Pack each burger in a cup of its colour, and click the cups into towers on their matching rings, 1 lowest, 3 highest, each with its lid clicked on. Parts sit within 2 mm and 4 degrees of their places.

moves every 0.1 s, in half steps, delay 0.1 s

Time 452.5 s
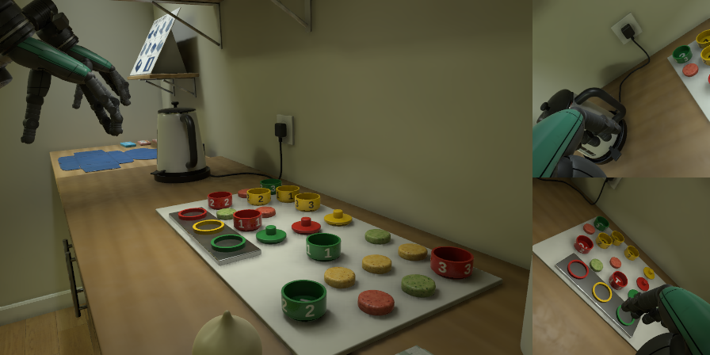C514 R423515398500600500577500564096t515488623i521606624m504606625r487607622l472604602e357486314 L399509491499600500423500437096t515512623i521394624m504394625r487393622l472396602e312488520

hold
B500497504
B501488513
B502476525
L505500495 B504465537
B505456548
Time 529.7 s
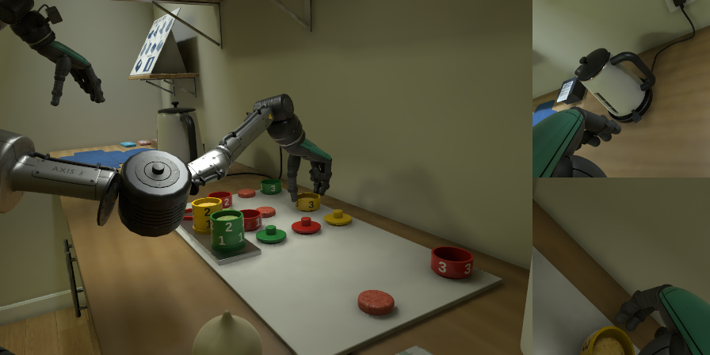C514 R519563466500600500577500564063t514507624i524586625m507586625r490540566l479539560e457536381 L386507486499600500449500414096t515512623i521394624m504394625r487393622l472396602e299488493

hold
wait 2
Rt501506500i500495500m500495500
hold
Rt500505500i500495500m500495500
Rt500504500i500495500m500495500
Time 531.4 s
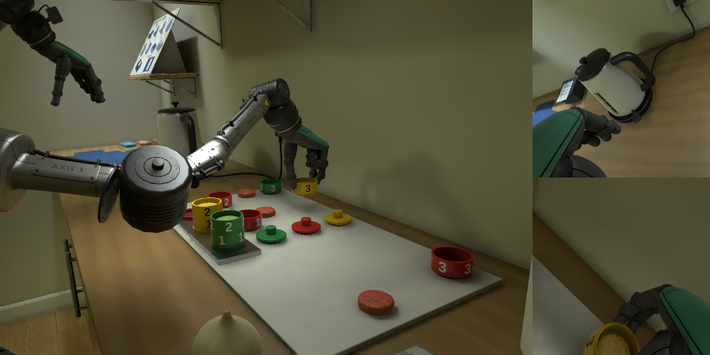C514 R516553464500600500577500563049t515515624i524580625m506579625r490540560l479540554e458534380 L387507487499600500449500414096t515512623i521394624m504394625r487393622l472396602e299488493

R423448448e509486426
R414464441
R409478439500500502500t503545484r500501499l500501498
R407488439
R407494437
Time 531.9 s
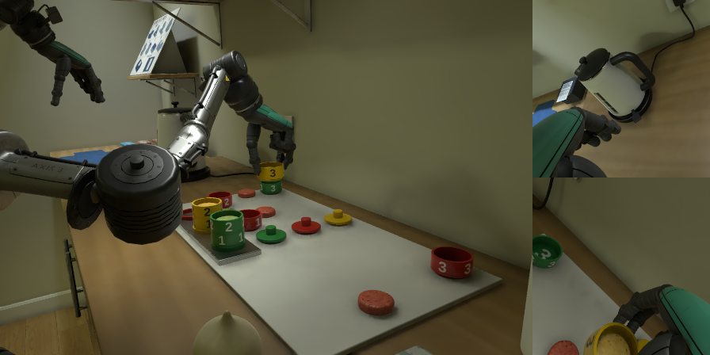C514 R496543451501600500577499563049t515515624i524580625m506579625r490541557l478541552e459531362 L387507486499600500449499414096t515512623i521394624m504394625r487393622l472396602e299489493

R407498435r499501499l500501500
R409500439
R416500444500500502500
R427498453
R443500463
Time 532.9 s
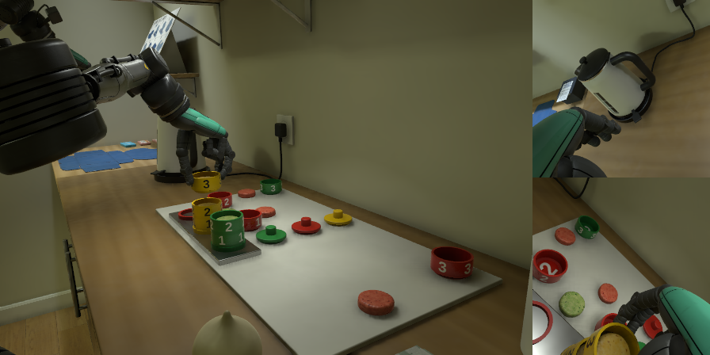C514 R466542432500600500577500564049t515515624i524579625m506579625r489542556l478542551e449502331 L387507486499600500449500414096t515512623i521394624m504394625r487393622l472396602e299488493

R498516498498500502500
R498532498
R500536498
R500528500
R498526500
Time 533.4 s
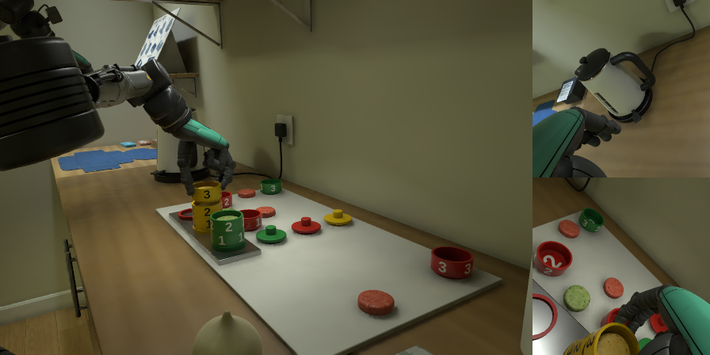C514 R466548432499600499577501564049t515515624i524579625m506579625r489542556l478542551e449502331 L387507486499600500449500414096t515512623i521394624m504394625r487393622l472396602e299488493

R498528500
R500530498
R500536498
R500536500
R500532500496500502500
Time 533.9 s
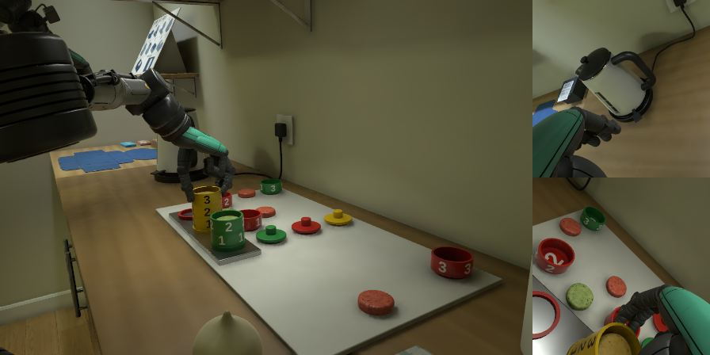C514 R466551432501600501577499564049t514515624i524579625m506579624r489542556l478542551e448501330 L386507486500600500449500414096t515512623i521394624m504394625r487393622l472396602e299488493

R500520498
R500508498t506546484i498477495m500478494r500501499
R500500498
R500494498
hold
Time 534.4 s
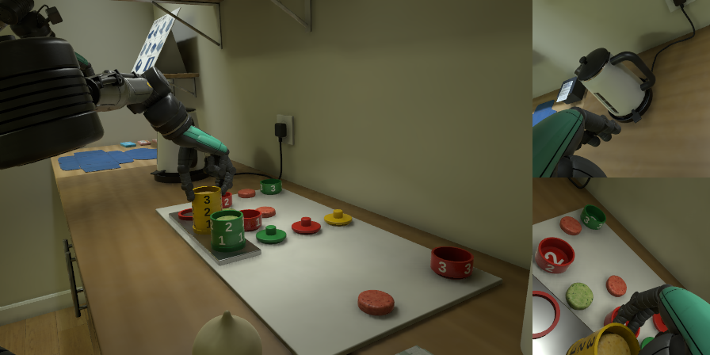C514 R466550432500600499577501563049t514514624i524579625m506579625r490543556l478542551e449502331 L387507487499600500449500414096t515512623i521394624m504394625r487393622l472396602e299489493

hold
Rt503536490i498482497m500483495
R500498500t501513499i499494500m500494499
Rt500499500i500501500m500501500
R500494498t500499500i500501500m500501500
R498482498t500499500i500502500m500502500
R493470493t500499500i500502500m500502500
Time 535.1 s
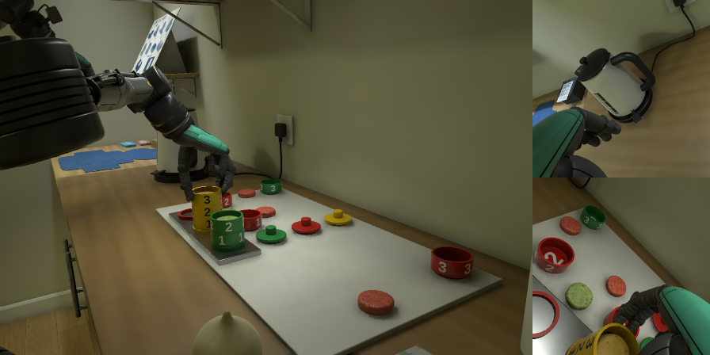C514 R466550432500600499577501564054t515512625i525581625m506581625r490543556l478542551e449502331 L387507486499600500449500414096t515512623i521394624m504394625r487393622l472396602e299488493

R471472476t500495499i500505500m500505500r500499501l500499501
R450486458i499505500m500505500r500499502l500500503
R459510465502500500500t500498500i499502500m500502500r500498506l500499504
R482526486t501501500i499498500m500499500r500499504l502497504
R502524502r500499506l501498505
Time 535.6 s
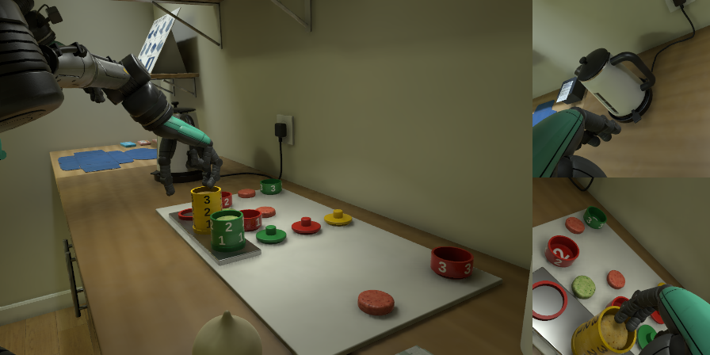C514 R459546426500600500577500563064t514507624i524586625m506586625r490542559l478541554e442494325 L386507486499600500449500414096t515512623i521394624m504394625r487393622l472396602e299488493

R509512507r500499505
R507504505t500501500r500499503
R502496502r500500502l501500501
R500462500
R500432500e506512501
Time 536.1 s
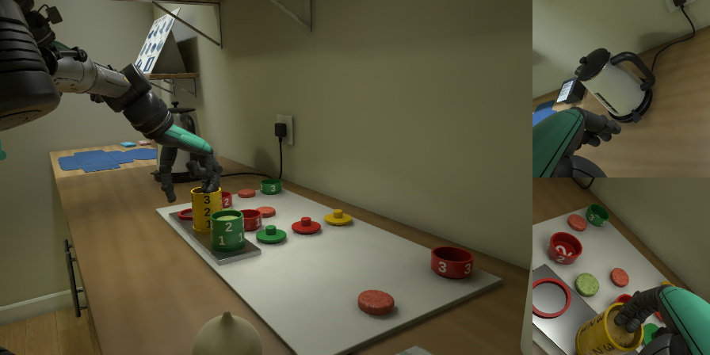C514 R460549427500600500577500564060t515509624i523583625m506584625r490540565l478539559e442495325 L386507486499600500449500414096t515512623i521394624m504394625r487393622l472396602e299488493

R500444500e506512501
R500476500
hold
hold
R516500516t500499500i500501500m500501500
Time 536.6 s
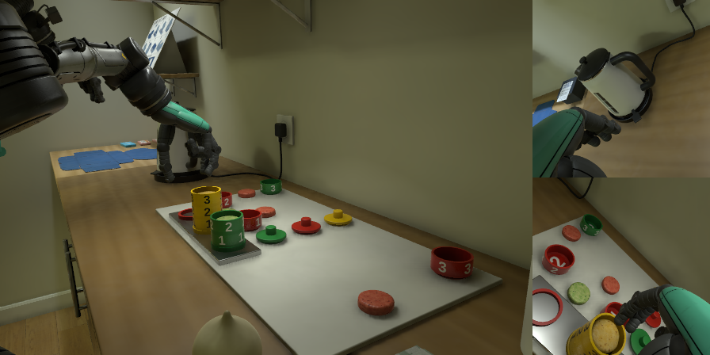C514 R460539427500600500577500564059t515509624i523583625m506584625r490540566l479539559e443496325 L386507486499600500449500414096t515512623i521394624m504394625r487393622l472396602e299488493

R536500532
R555502551i500501500
R569504562500500498500
R577512569e553656614
R582520574e531632617
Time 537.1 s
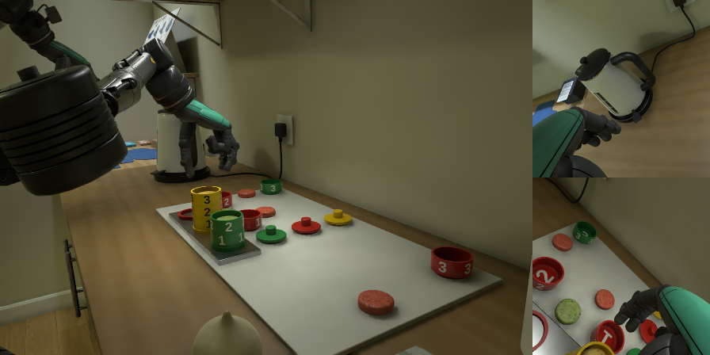C514 R470539436500600500577500564061t515509624i523584625m506585625r490540566l479539559e454512337 L386507486499600500449500414096t515512623i521394624m504394625r487393622l472396602e299488493

R579530579500500498500e516586607
R576542575e507554588
R565558562500500498500e502534558
R550568546e496528535
R530566526
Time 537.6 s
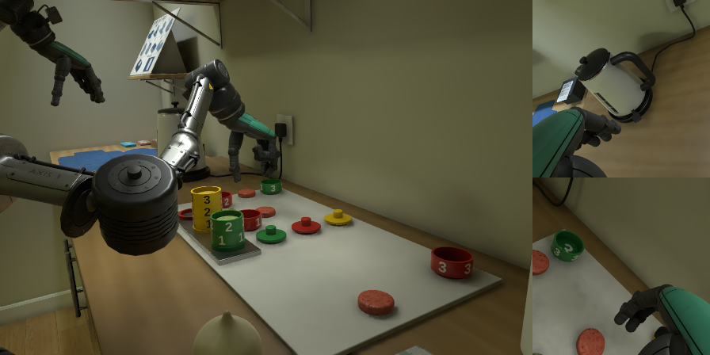C514 R490549453499600499577501563061t515509624i523584625m506585625r490540566l479539559e458534361 L386507487499600500449500414096t515512623i521394624m504394625r487393622l472396602e299489493

R513556510
R504532501
hold
R500500500
hold
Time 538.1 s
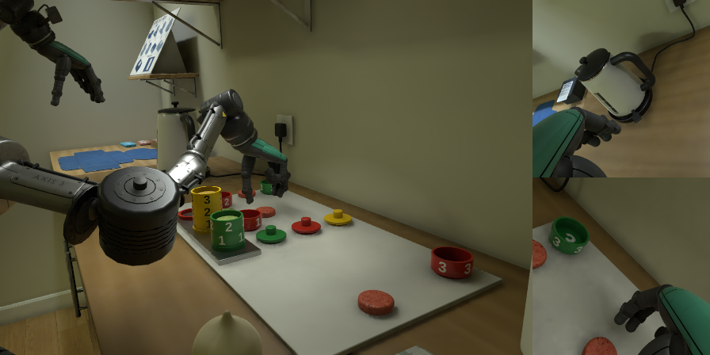C514 R494560457500600500577500563061t515509624i523584625m506585625r490540566l479539559e457538362 L386507486499600500449500414096t515512623i521394624m504394625r487393622l472396602e299488493

R500500500t500503500i500498500m500498500
R500514500t500506500i500495500m500495500
R500532500
R500540500t500505500i500495500m500495500
R502536500t500504500i500495500m500495500
R502522500t500504500i500495500m500495500
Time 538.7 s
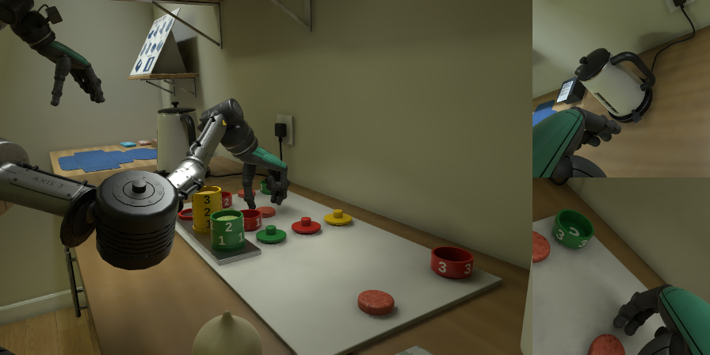C514 R494565457500600500577500563050t515514624i523579625m506580625r490540566l479539559e457539361 L386507486499600500449500414096t515512623i521394624m504394625r487393622l472396602e299488493

Rt500504500i500495500m500495500
Ri500495500m500495500
Rt500498500i501500500m500495500
Rt500503500i500499500m500499500
Rt500507499i500498499r500500497l500500498
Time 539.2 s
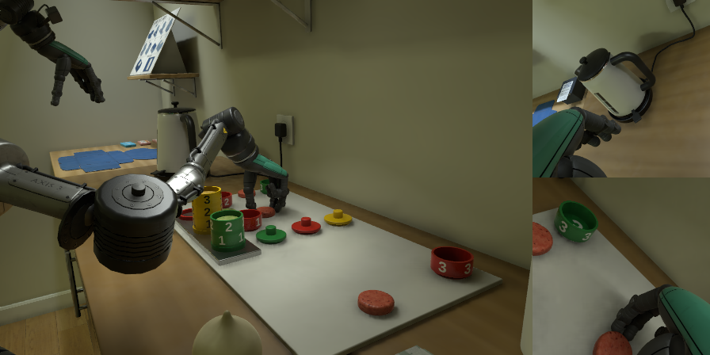C514 R495568457500600500577500563042t515517624i524573626m506573625r490540566l479539559e457540360 L386507486499600500449500414096t515512623i521394624m504394625r487393622l472396602e299488493

hold
R500498500i500497499m500497499r500500497l500500497
R500478500r500500497
R498456498500498500500i499496500l501501498
R489442481500492500500r500501498l501501498
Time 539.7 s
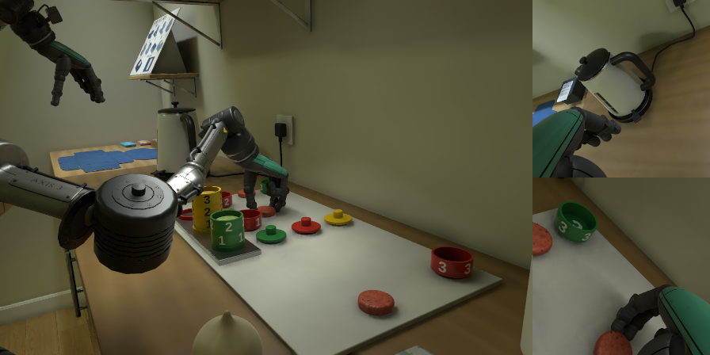C514 R495567457500600500577500563039t515519624i524573625m506573625r490540562l479539556e457540361 L387507486499600500449500414096t515512623i521394624m504394625r487393622l472396602e299488493

R480444458500484500500t501505500r500501498l500501498
R473464433500476500500
R467486420500470500500
R469502429500472500500
R473508449498478502500
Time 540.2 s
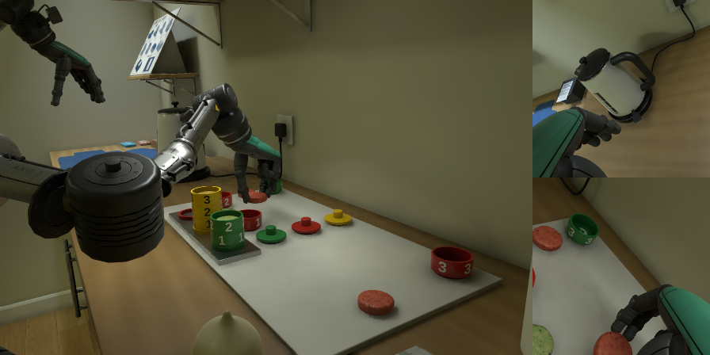C514 R489557445501600500567499575038t515519624i523572625m506573625r490541559l478540554e456527345 L387507486499600500449499414096t515512623i521394624m504394625r487393622l472396602e299489493

R484508472498486502500t500506499m500497499r500501499
hold
R500502498
hold
R500500498
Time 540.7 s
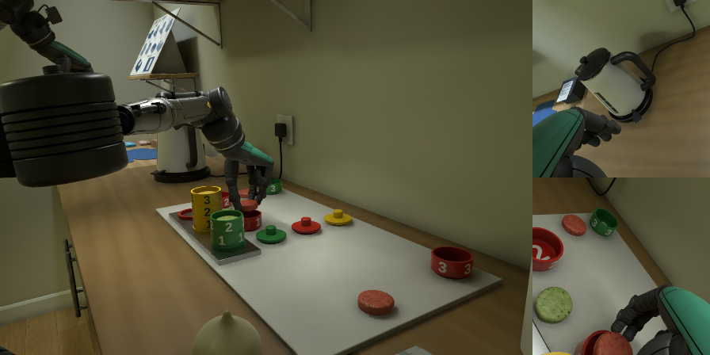C514 R486558439500600499558500582037t515520624i523572625m506572625r490542559l478540554e453508336 L386507487499600500449499414096t515512623i521394624m504394625r487393622l472396602e299489493

R498508500
R497518504
R499518504
R500508502
hold
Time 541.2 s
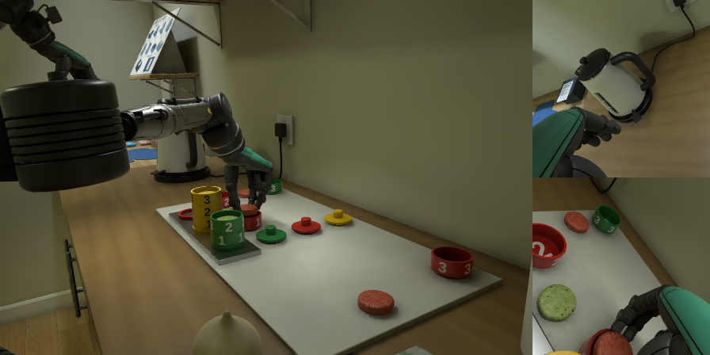C514 R485561439500600500558500581037t515520624i523572625m506572625r490542559l478540554e453509336 L386507486499600500449500414096t515512623i521394624m504394625r487393622l472396602e299488493

hold
Rt499495500i500502500m500502500
Rt499494500i500503500m500503500
Rm501503501
Rt499494500i499503501m500503501
Rt499495500i499503500m499503501
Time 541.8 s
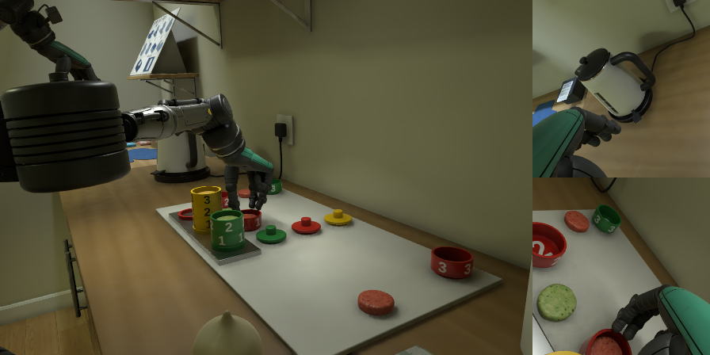C514 R485561439500600500558500581044t514515624i523574625m506575625r490542559l478540554e453509336 L387507486499600500449500414096t515512623i521394624m504394625r487393622l472396602e299488493

Rt499496500i499503500
Rt499497500i499503500m499502500
Ri499503500m499502500
Rt499498500i499503500m499502500
Rt499498500i499503500m499502500
